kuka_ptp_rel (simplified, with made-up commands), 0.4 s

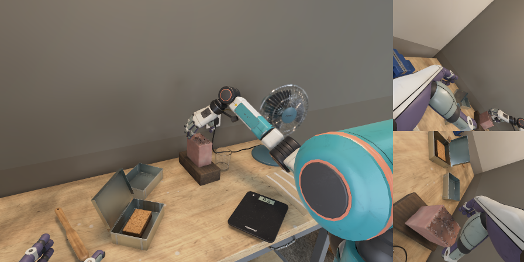R joints 51 65 -5 64 -110 84 106, 534 -645 205, 25 -41 -88, 73 68 -10, 92, tips 15 -6 122, 21 101 120, 4 102 123, -13 103 119, -29 100 99. L joints 36 19 7 115 77 -75 69, 526 113 329, -4 -100 -3, -99 3 10, 93, tips 15 10 122, 21 -103 119, 4 -105 123, -13 -106 119, -28 -101 98. Torso joints 411. Camera 232 346 703, 28 -86 -43, -95 -32 3

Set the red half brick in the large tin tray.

R: PTP_REL {A1 -3.84, A2 -1.14, A3 0.54, A4 -2.81, A5 0.68, A6 -4.46, A7 -3.11}
R: GRIP(88.6)
R: SET_thumb({thumb_x -0.1, thumb_y 3.1, thumb_z -0.1})
R: SET_index({index_x 0.0, index_y -2.5, index_z 0.7})
R: SET_middle({middle_x 0.0, middle_y -3.2, middle_z 0.0})
R: SET_ring({ring_x 0.1, ring_y -3.3, ring_z 0.2})
R: SET_little({little_x 0.5, little_y -2.3, little_z 1.0})
